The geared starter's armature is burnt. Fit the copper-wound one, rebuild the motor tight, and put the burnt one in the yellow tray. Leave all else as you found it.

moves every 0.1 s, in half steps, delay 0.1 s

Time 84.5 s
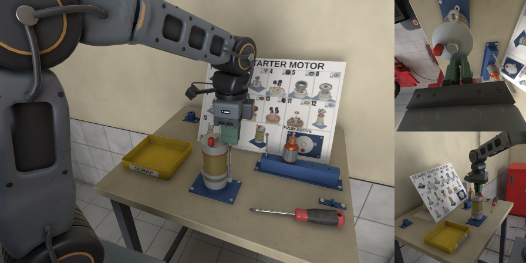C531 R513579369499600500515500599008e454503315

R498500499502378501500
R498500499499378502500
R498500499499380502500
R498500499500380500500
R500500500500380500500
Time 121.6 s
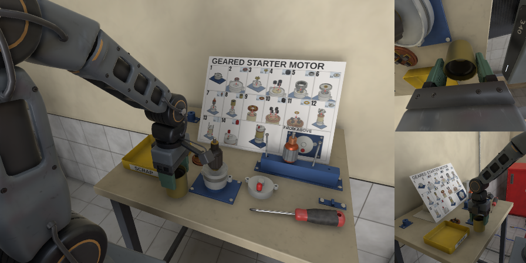C531 R478605367500600500459500409060e445501310

R500506500
R498514499
R498516499
R500510500
hold
hold
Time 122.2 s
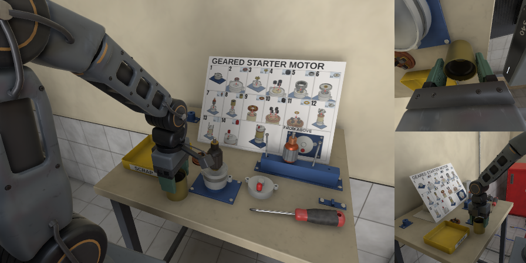C531 R478608367500600500459500409060e446501312

R500504500500500500516
hold
hold
hold
hold
hold
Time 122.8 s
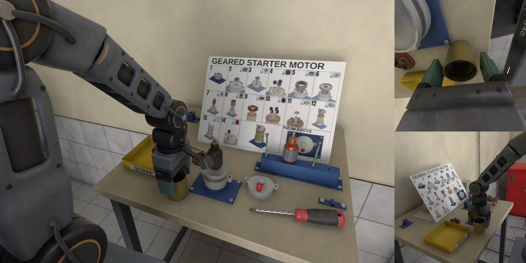C531 R478608367500600500459500409076e446502312

R500496500
R501480498
R503458499
R502430501
R506410502
R521404502
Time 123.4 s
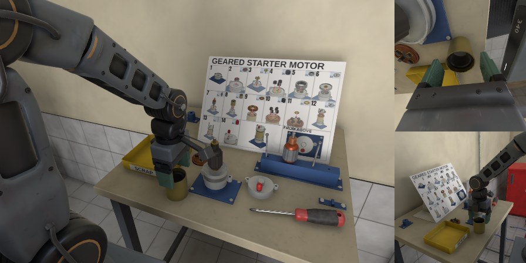C531 R478597367500600500459500409076e441501304

R539408506
R561420509499502502500
R578432511
R584446512
R580460512
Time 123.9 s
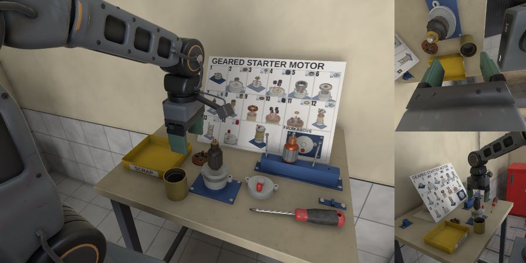C531 R493575369499600501458500409076e443501306

R561486510
R536508507
R516512503
hold
hold
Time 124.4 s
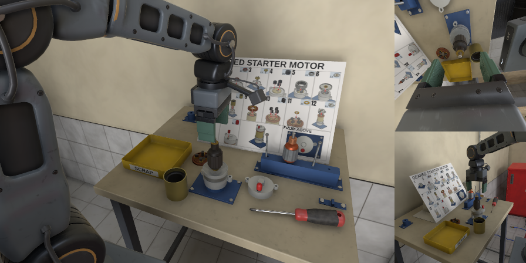C531 R504573371499600500458500409076e448502311

hold
hold
R500506500498500499460
R500510500498500499460
R500512500500500500460
R500512500500500500460
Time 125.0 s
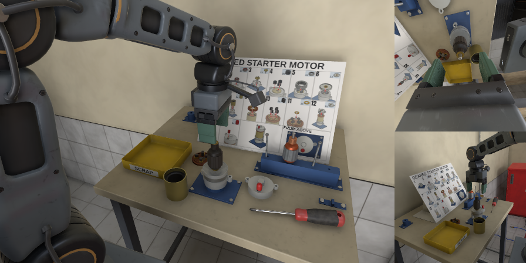C531 R504575371499600500458499409064e448502311

R501514498500500500461
R500514500
R500512500
R502512501
R502512501
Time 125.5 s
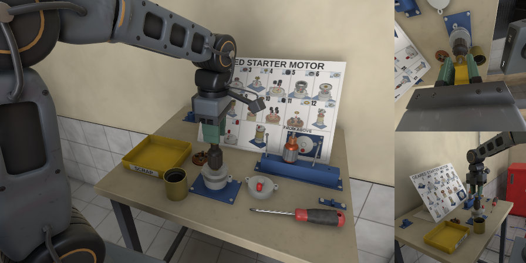C531 R504578371499600500458499409025e449502312

R500512500
R500512500
R500512500
hold
hold
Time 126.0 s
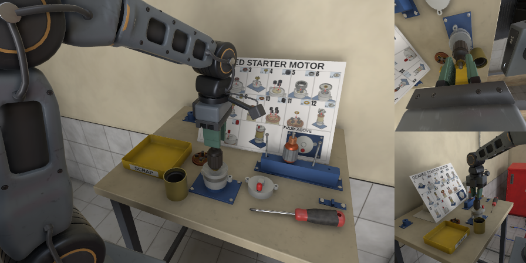C531 R504581371499600500458499409025e450502313

hold
R500500500500500500490
hold
hold
hold
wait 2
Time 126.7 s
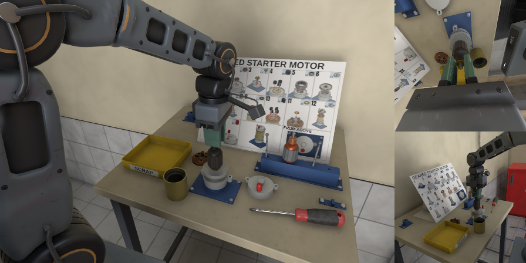C531 R504581371499600500458499409017e450502313

R500500500500500500497
R500500500500500500497
R500500500500500500497
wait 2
R500478500
R506456500
R532448507
R561456515
R587480521
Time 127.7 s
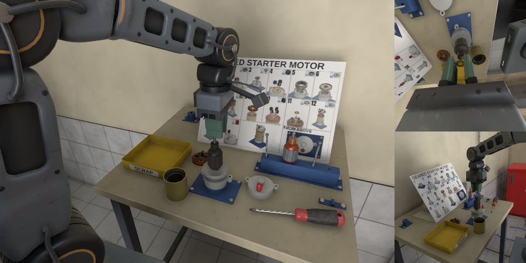C531 R509572372500600500458500409017e452503314

R601504523
R607516524
R607516524
R607516524
R606518525
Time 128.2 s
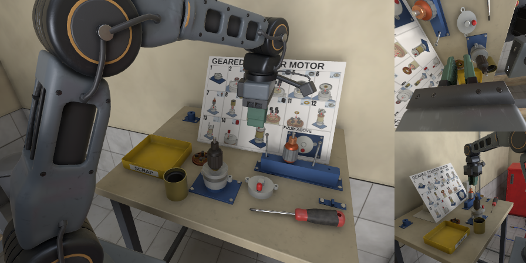C531 R536573378499600500458499409017e473512328

R599522522501502498500
R584524518
R552530511
R521532507
R506518502
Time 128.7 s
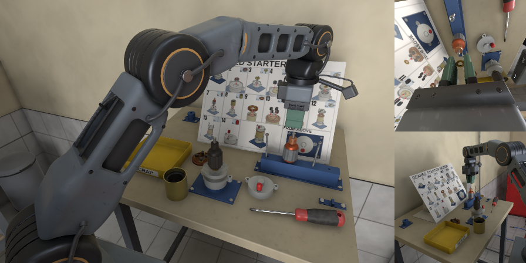C531 R556580383499600500458499409017e487525335

R500506500
hold
hold
hold
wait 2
R500508500
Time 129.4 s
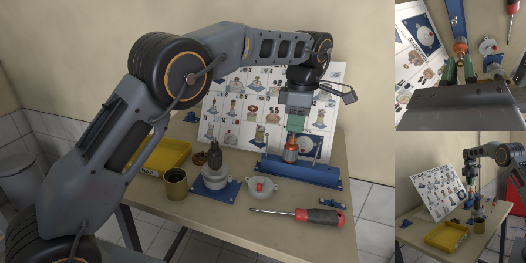C531 R556581383500600500458500409017e487524335

R503516499
R503520499
R500518500
hold
R500504500
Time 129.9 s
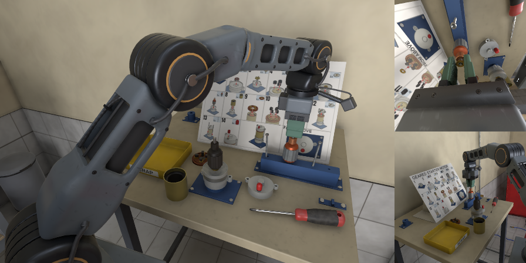C531 R556585383500600500457500409017e487525335

hold
hold
R500506500
R500512500
R499514502
R499510502
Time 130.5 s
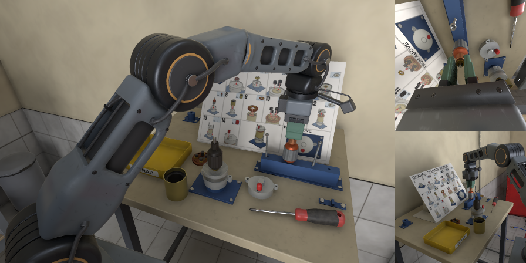C531 R556587383500600500457500409017e488525335

hold
hold
R500502500500500500537
hold
hold
hold
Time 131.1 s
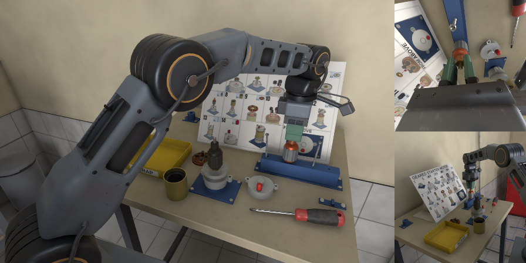C531 R556588383500600500457500409025e487525335

hold
hold
hold
hold
R500488500
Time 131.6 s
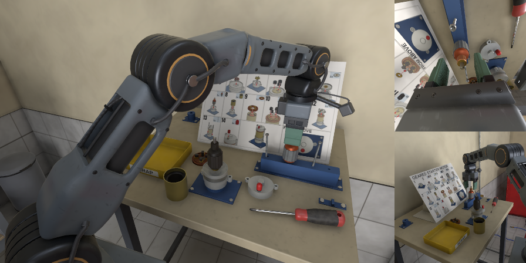C531 R556588383500600500457500409054e488525335

R500470500
R484456496
R455454489500504500500
R426462484500508500500
R408472481500510500500
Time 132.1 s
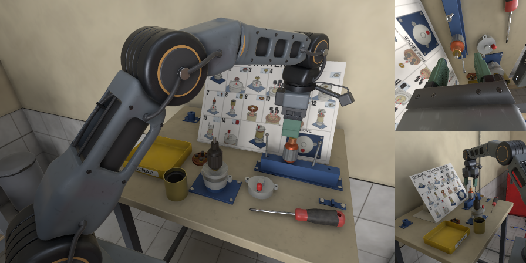C531 R550579381500600500456500410054e480517331

R401482478499510502500
R399484477499512502500
R398484479500512500500
R398484479500510500500
R401486478499510502500
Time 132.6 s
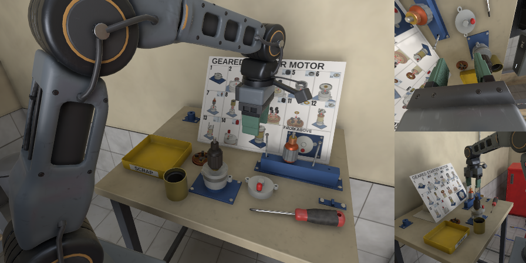C531 R523574375500600500447500415054e459505319

R406488480499510502500
R425496483499508502500
R452514491
R478520495499502502500
R492512499
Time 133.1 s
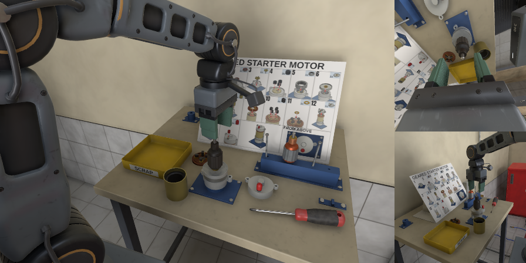C531 R504574371500600500442500419054e448502312

hold
hold
hold
hold
R500522500
R500544500
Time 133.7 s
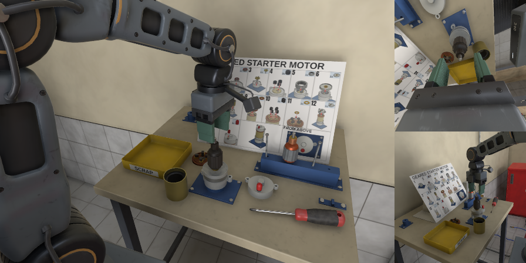C531 R504575371499600500441500419054e449502312

R502558501
R500560500
R500552500
R500540500
R500522500
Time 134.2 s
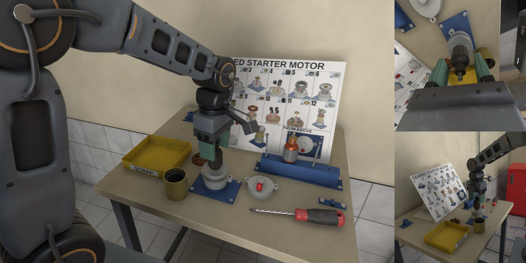C531 R504590371499600500441499419054e452503316

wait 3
R500500500500500500460
R500500500500500500460
R500500500500500500460
hold
hold
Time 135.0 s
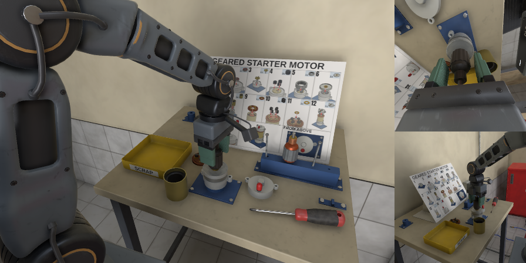C531 R504592371499600500441499419049e453503316

R500500500500500500460
R500500500500500500462
hold
R500490500
R500472500
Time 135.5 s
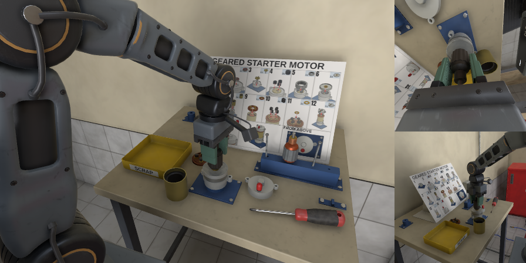C531 R504591371499600499441499419038e452503316

R503450503501502498500
R507430505498506495500
R521442517490518487500
R542480535477536477500
R557516550469548472500
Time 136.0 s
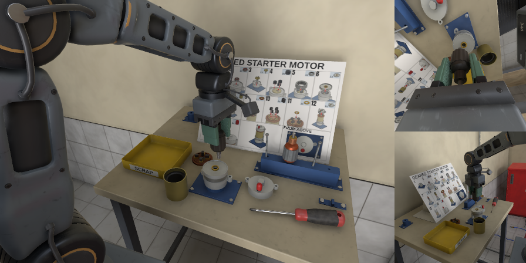C531 R509579375508599491430499429038e453503318

R560528554463552469500
R553538549463548474500
R543554542467542480500
R531566528476530485500
R517568516486516492500
